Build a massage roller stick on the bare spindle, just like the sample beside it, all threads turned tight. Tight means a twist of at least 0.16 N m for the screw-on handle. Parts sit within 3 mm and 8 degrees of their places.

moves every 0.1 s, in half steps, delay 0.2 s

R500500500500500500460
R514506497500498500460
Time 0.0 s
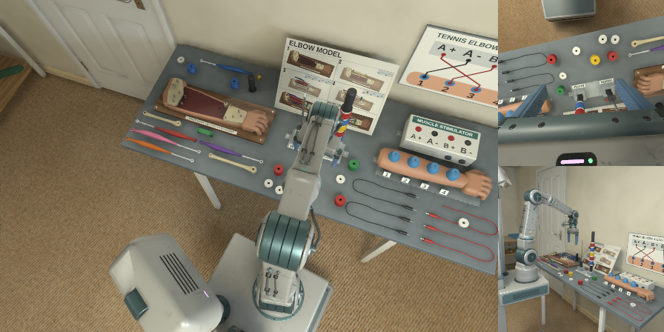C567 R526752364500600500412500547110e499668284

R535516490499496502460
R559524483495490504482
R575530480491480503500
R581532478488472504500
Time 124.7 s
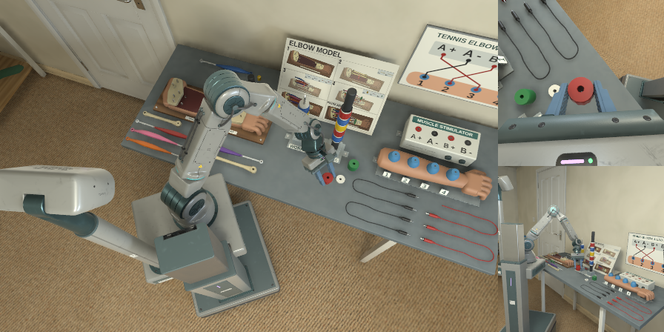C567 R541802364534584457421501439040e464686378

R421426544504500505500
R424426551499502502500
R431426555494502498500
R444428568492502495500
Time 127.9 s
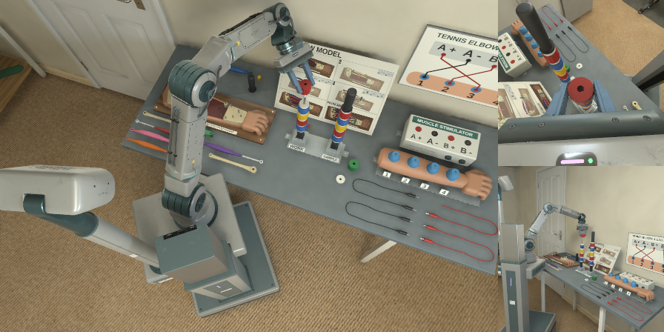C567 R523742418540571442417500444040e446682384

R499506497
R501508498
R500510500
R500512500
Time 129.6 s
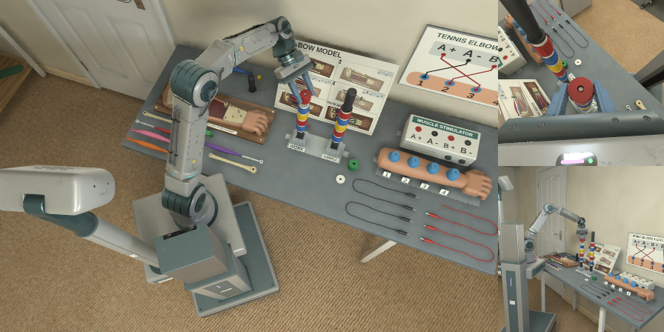C567 R523754416539572443417500444040e446683386

R498508499
hold
hold
hold
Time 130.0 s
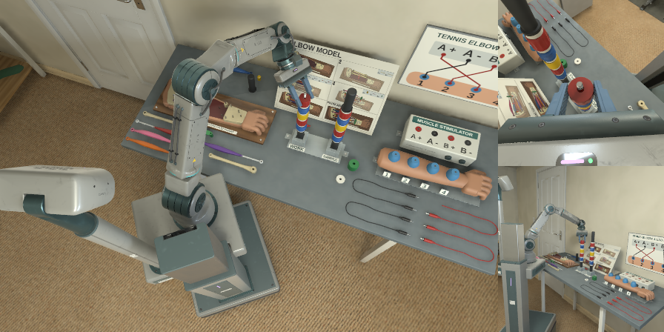C567 R523758416540571442417500444040e447684387

R500500500500500500513
hold
hold
hold
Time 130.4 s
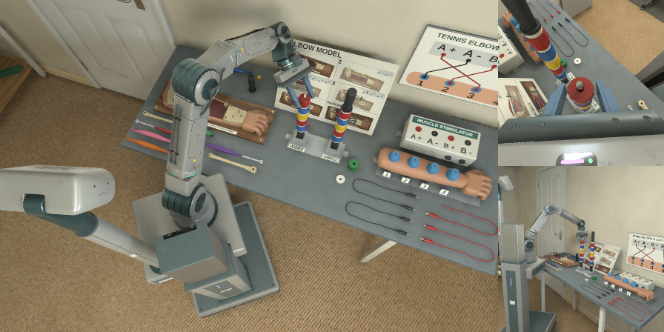C567 R523758416540571442417500444053e447684387

R493500510
R480500530
R472500539
R471502534
R472506518500498500500
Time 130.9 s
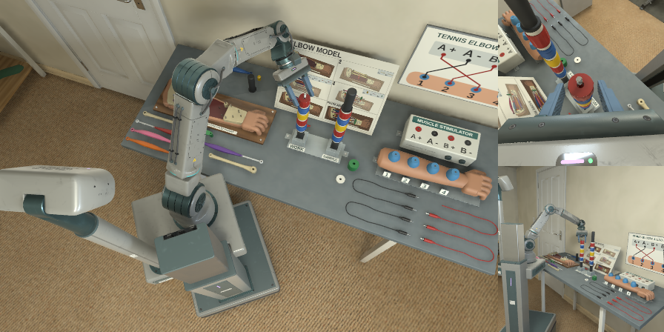C567 R521758419540571442417500444053e446685389

R470514506500494500500
R462526492500488500500
R454542472500480500500
R457556453500474500500
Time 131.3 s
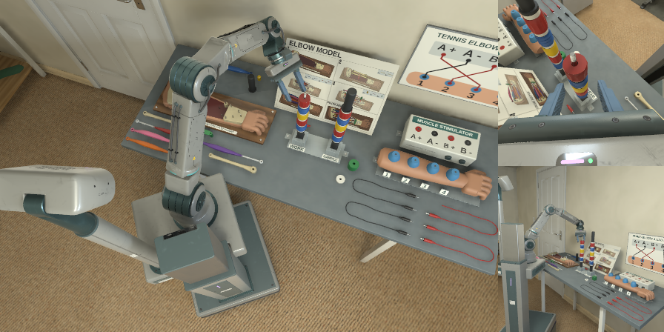C567 R515760424541571443418500442053e444685390

R472564437498468499500
R495568427498466499500
R517566423498466499500
R533562424499468497500
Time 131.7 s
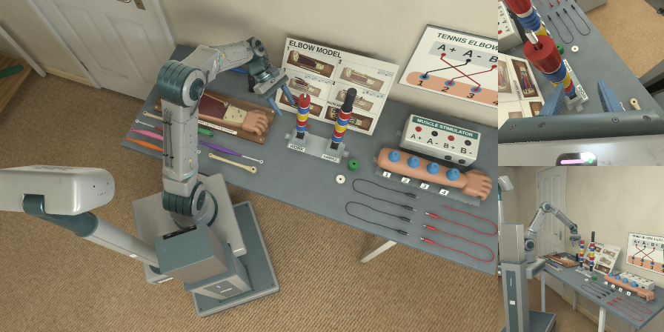C567 R507771415551570451430500428053e438679382

R543558426499468497500
R551554428499468497500
R559550431499470497500e528504497
R567544436498472496500
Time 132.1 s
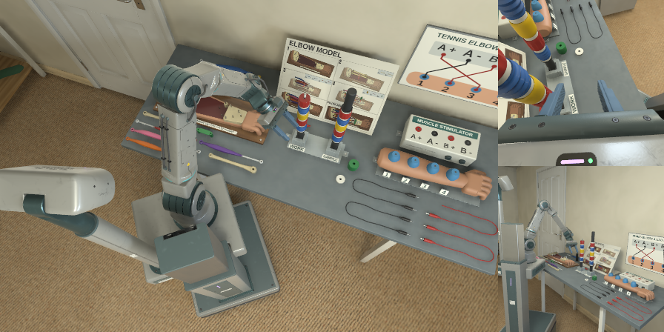C567 R513784399563569464449501414053e438676377

R577538443498474496500
R585536450498478496500
R591534459499482497500
R594538468500482500500
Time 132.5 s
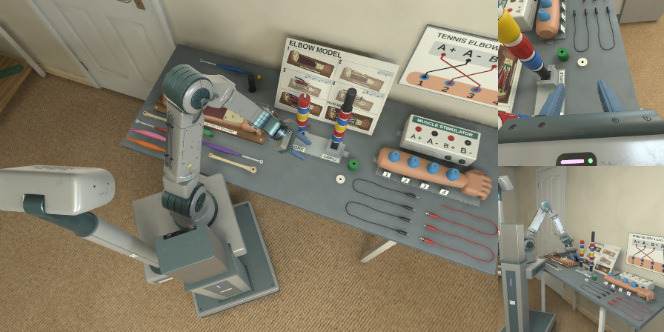C567 R527794385570567477468500405053e445679378

R595544475502482501500
R587550480502482504500
R576552485501484506500
R561548487501486506500
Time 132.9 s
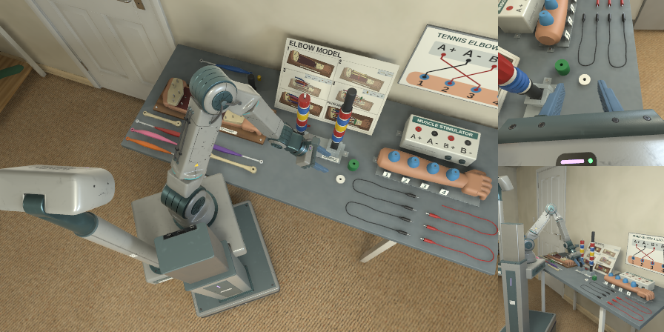C567 R545803377572568485480500402053e461686381

R545542489501490503500
R530530491502494501500
R515520495
R507508497
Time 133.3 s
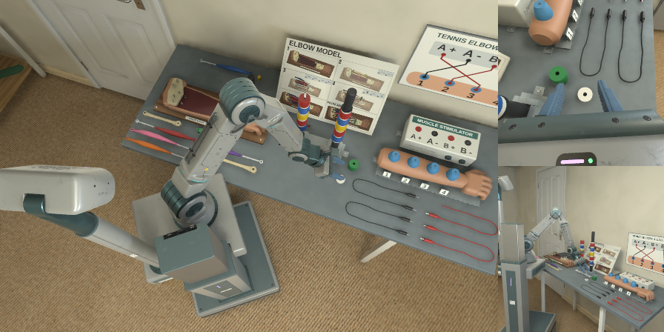C567 R558813374570571492489500401053e477693376

hold
R500500500
R500500500
hold
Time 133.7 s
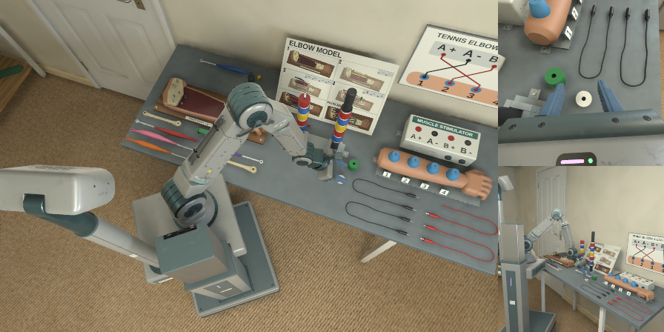C567 R560816373570571494490500400053e480695374

R500508500
R498524499
R497538498
R497544498
R498544499
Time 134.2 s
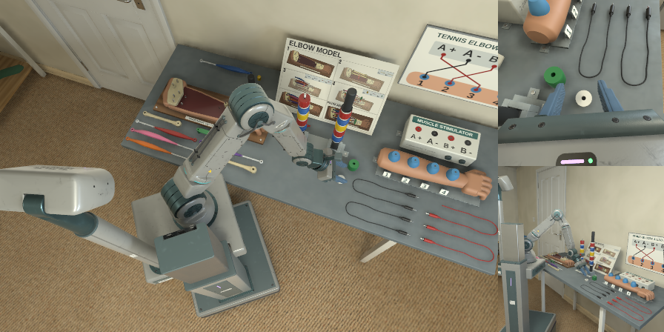C567 R560818373570571494491500400053e482697375

R500540500
R500530500
R500518500
R500508500
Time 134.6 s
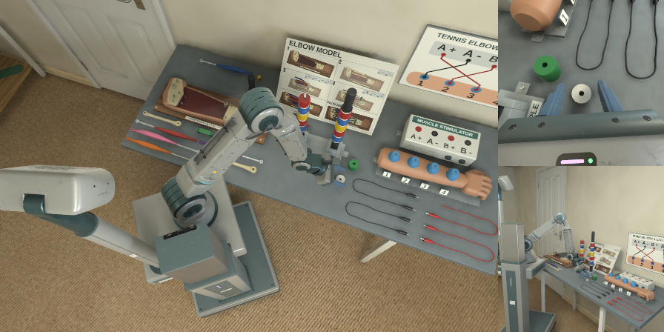C567 R560828373570571493490500400053e488703376

R499504502
hold
hold
hold
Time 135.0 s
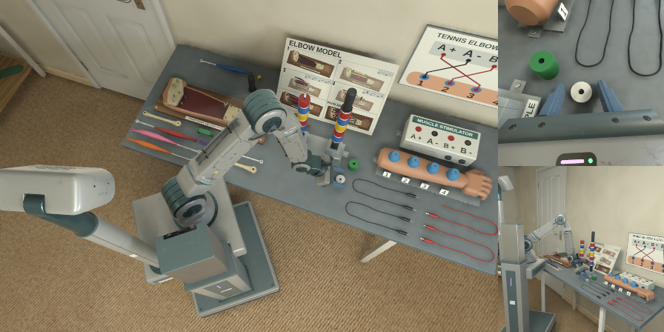C567 R560830373570571494490500400053e489705376

R500500500500500500460
R500500500500500500460
R500500500500500500460
R500500500500500500490
R498490499500500500490
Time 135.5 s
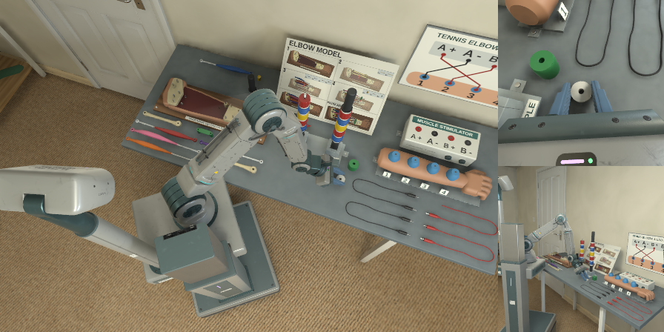C567 R560830373570571494490500400033e489705376

R497474498499502497490
R489450495500506493500
R479428491498512489500
R467410488498518484500
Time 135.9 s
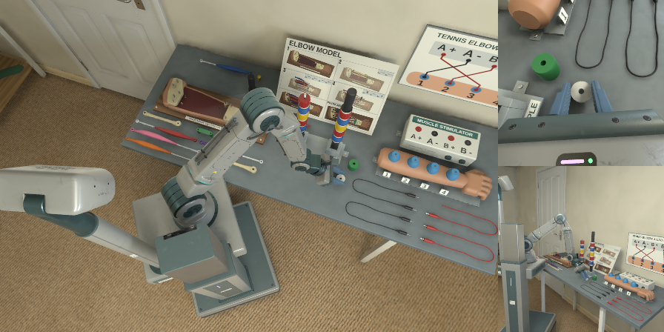C567 R559827373571570493489500401033e488703376

R457398486496522481500
R450394485495524482500
R448394488494526484500
R449394493496526488500
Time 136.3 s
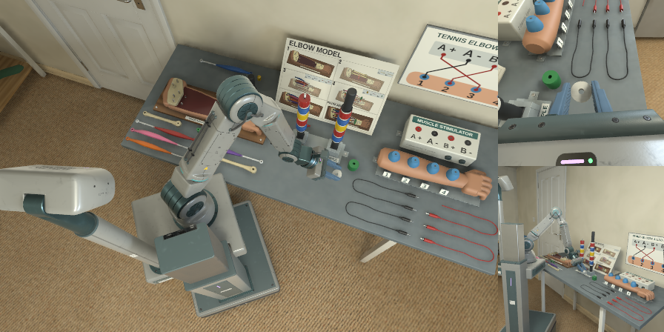C567 R552807370577561482477500403033e474692378

R450394501498524496500
R452396512501520503500
R458400525503518509500
R467404540504518512500
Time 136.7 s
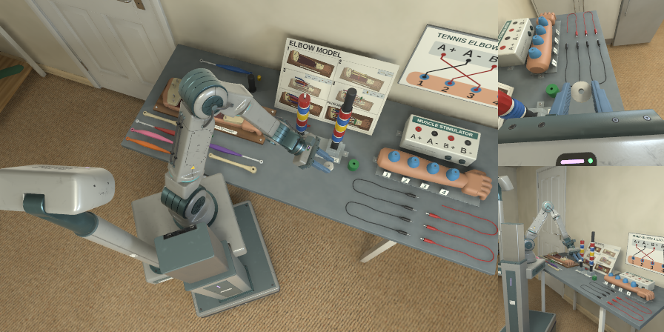C567 R541785370576556468461500408033e453679375

R477408557506518513500
R485414571505518510500
R493422581504518505500
R500430588502518501500
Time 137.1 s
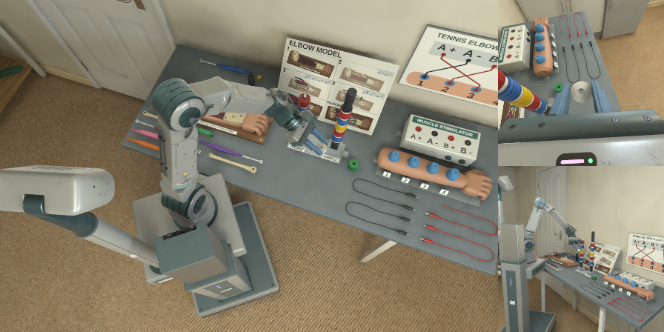C567 R535765379567563461450500414033e441672363

R505434591498520499500
R505440596498520499500
R502448599498522499500
R496460598500524500500
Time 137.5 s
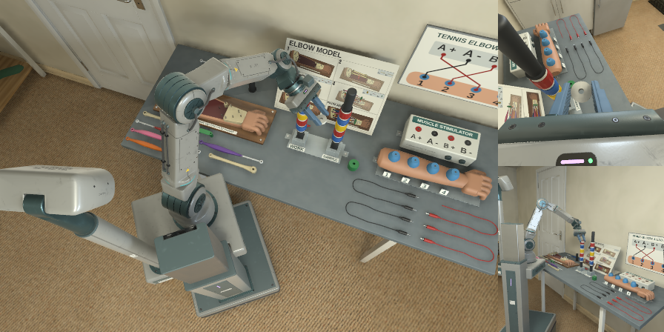C567 R535750398561564452438500421033e441674369

R490476593502526501500e535548575
R476496582505526503500
R461514568510526507500
R456518550512520508500
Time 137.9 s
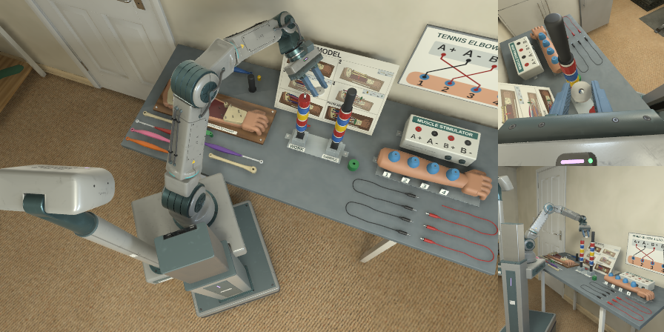C567 R533743418551565443425500434033e447682384

R467510529508512505500
R484500514
R493496507502502501500
R496496507
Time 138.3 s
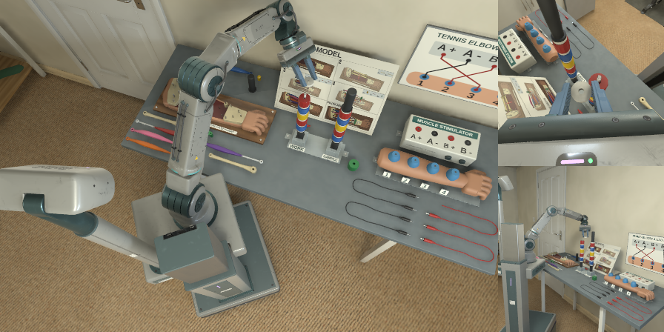C567 R526746427540570442417501444033e449688392

R496494502
R497496501
hold
hold
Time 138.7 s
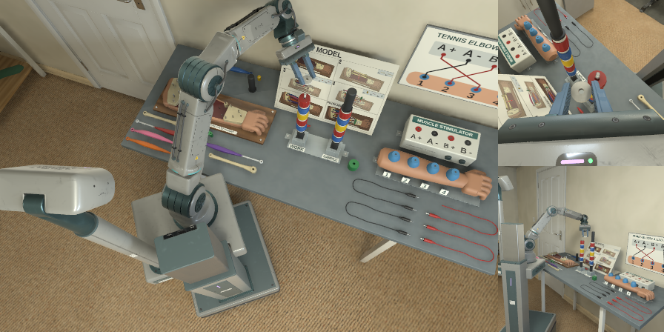C567 R525745428540571442417501444033e449688392

hold
R499498480
R494496461
R493496452
R493500460
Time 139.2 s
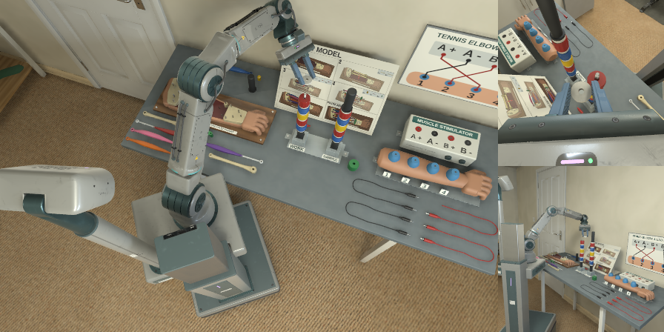C567 R525745427540571442417500444033e449687391

R495504471
R495504478
R497504486
R499506494
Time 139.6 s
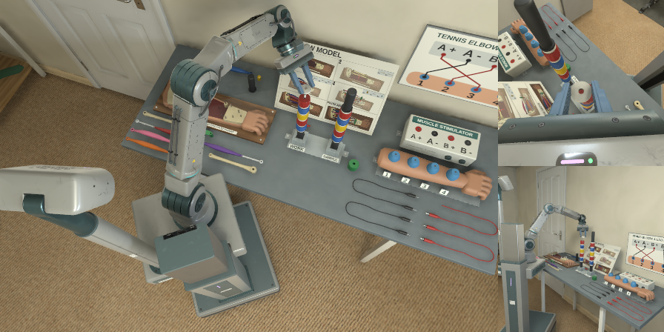C567 R523745418540571442417501444033e446682385

R500506500
R500508500
R500510500
R500512500
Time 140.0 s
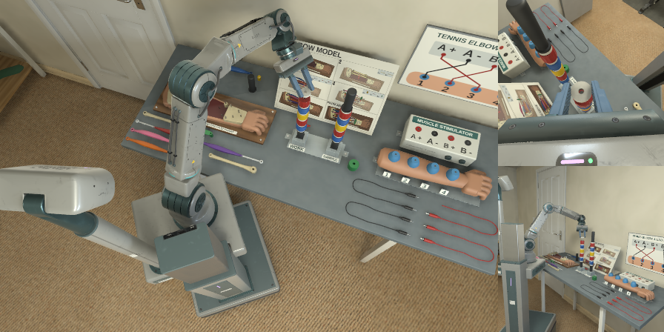C567 R523746416540571442417501444033e446682384

hold
hold
hold
R501504498508500505500
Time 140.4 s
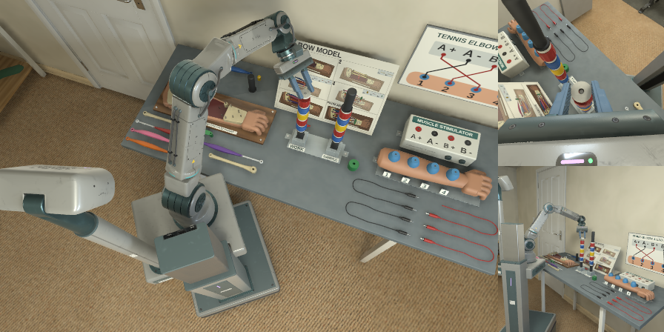C567 R523748416540571442417501444033e446682385

R502510497515500510500
R503514495512500508500
R501518498
R498518503493500496500
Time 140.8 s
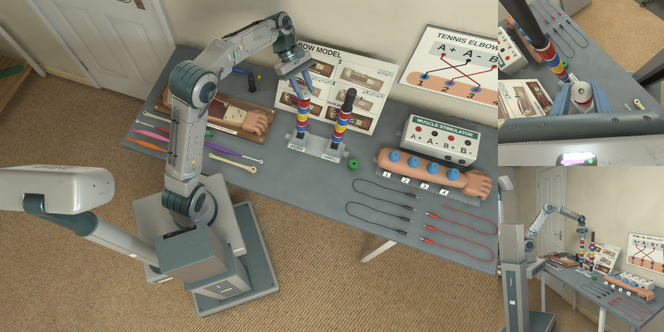C567 R523749416537575445417501444033e446681383

R498512503487500491500
R498506503488500492500
hold
hold
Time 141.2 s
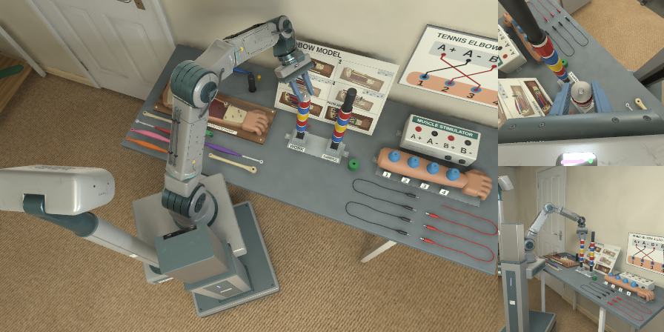C567 R523752416539573444417501444033e447682385

hold
R500500500500500500518
hold
hold
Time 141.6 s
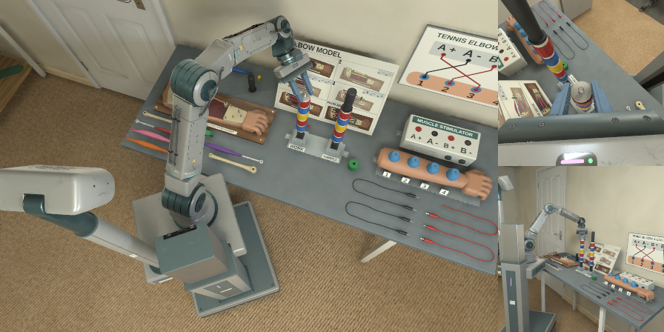C567 R523752416540571442417500444033e446683386

hold
R491500511
R478500531
R462506554503498502500
R453518569507498504500
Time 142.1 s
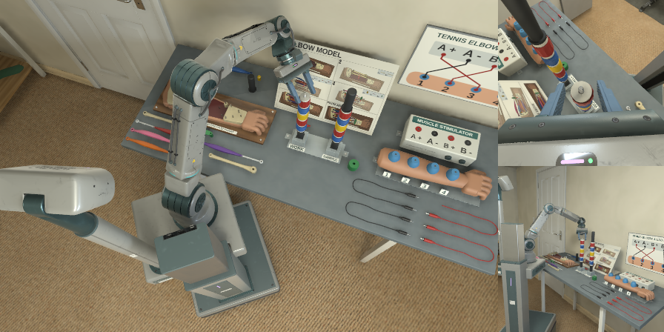C567 R522752417540571442417500444051e446683386

R444536576512496510500
R439554580521492516500
R438564581526490519500
R439568580527492520500
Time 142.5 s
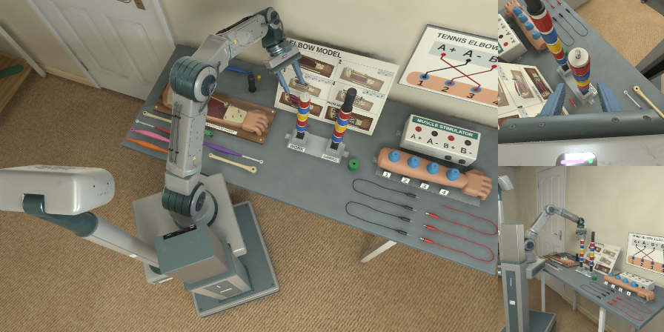C567 R513756430538575446418500443051e445686391

R439570580526492522500
R439570580526490522500
R437570578526490522500
R437570578526490522500
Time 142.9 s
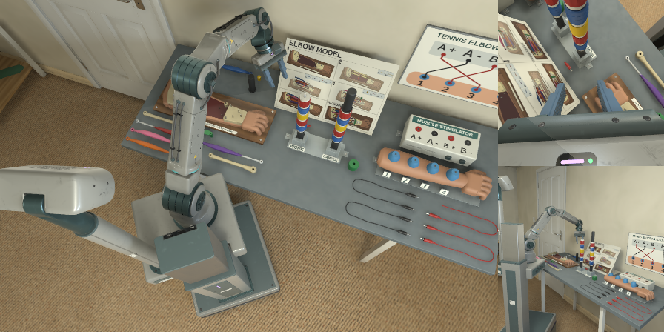C567 R500770447529588463422500437051e445689395

R439570580526490522500
R439570580525490524500
R442566575524492522500
R448562569520494520500
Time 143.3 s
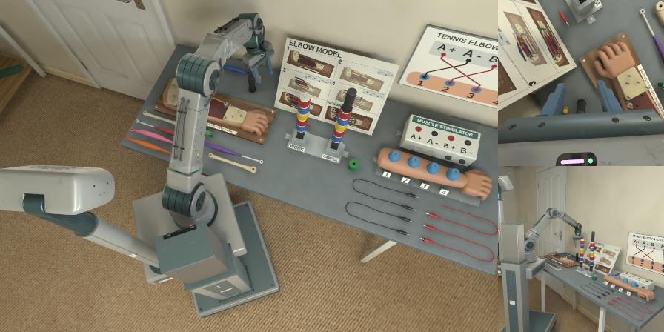C567 R487785464517597482427500432051e446693399

R456554557516494515500
R466546545512496510500
R475534531507498507500
R483522522
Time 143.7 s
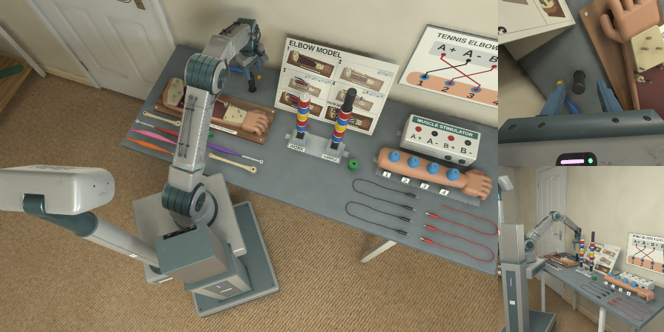C567 R476798478503600497430500428051e449700405

R490514512502498501500
hold
R500500500
hold
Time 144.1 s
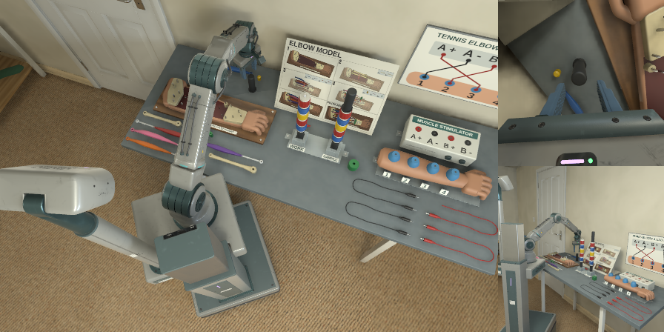C567 R471804483500600500431500427051e450704408

hold
R506514499
R509532497
R509550497
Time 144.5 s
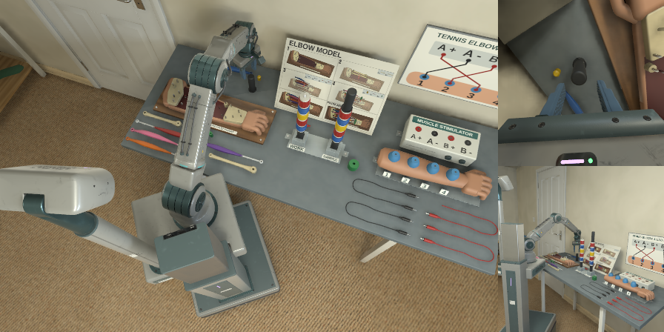C567 R471804484500600500431500427051e450704408

R506556499
R503552499
R503542499
R500528500
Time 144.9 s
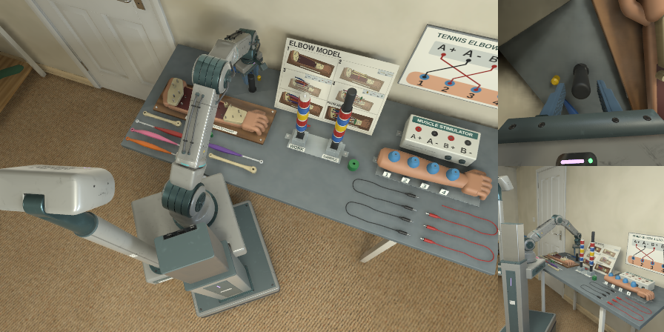C567 R473814483500600500431500427051e452708411

R500518500
hold
hold
hold
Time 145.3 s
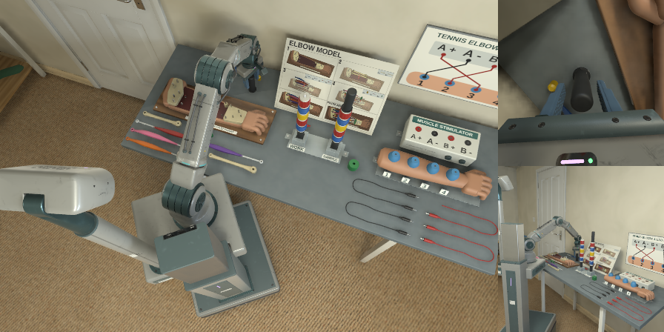C567 R473820483500600500431500427051e453711413

hold
R498500499500500500460
R500500500500500500460
R500500500500500500460
R500500500500500500490
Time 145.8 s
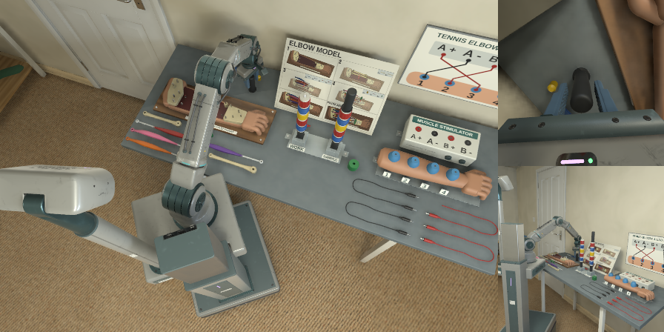C567 R473820483500600500431500427029e453711413

R500496500500500500490
R499484497500500500490
R502468494500498500500
R506446483500492500500
R511428472500486500500
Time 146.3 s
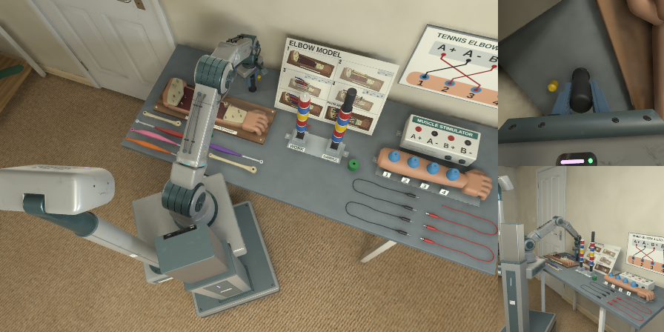C567 R473819483500600500431500427028e452710413

R516416458498480499500
R519412448498476499500
R521412442498474499500
R523412439498472499500
